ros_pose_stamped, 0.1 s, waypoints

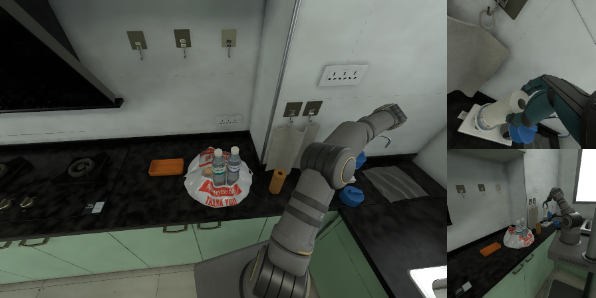R 397 -481 256, 0 0 -100, 90 -45 0, 45, tips 13 12 105, 17 69 105, 3 70 105. Base. Head -16 44. Camera 18 135 728, 69 -20 -69, -28 -96 0
pose: {position: {x: 0.3968, y: -0.4808, z: 0.2561}, orientation: {x: -0.850, y: -0.527, z: -0.001, w: 0.000}}
gripper: {position: 0.0453}
thumb: {thumb_x: 0.0130, thumb_y: 0.0116, thumb_z: 0.1045}
index: {index_x: 0.0173, index_y: 0.0693, index_z: 0.1052}
middle: {middle_x: 0.0032, middle_y: 0.0697, middle_z: 0.1055}
base: {forward: 0.0000, left: 0.0000, turn_left: 0.000}
head: {pan: -0.281, tilt: 0.768}

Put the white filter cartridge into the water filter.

pose: {position: {x: 0.3974, y: -0.4811, z: 0.2117}, orientation: {x: -0.848, y: -0.530, z: 0.000, w: 0.000}}
gripper: {position: 0.0310}
thumb: {thumb_x: 0.0141, thumb_y: 0.0396, thumb_z: 0.0975}
index: {index_x: 0.0166, index_y: 0.0532, index_z: 0.1025}
middle: {middle_x: 0.0041, middle_y: 0.0579, middle_z: 0.1034}
base: {forward: -0.0003, left: -0.0005, turn_left: 0.000}
head: {pan: -0.295, tilt: 0.767}
